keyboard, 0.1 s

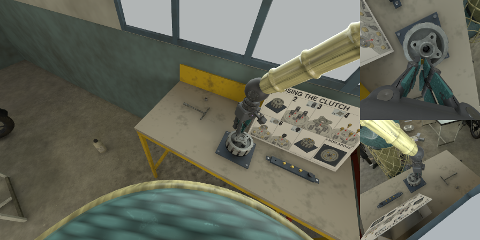R 283 594 440, 1 100 0, -94 1 -33, 9. Base. Camera 727, 0 77 63, 100 0 0

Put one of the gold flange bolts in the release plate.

> d1 e4 x3
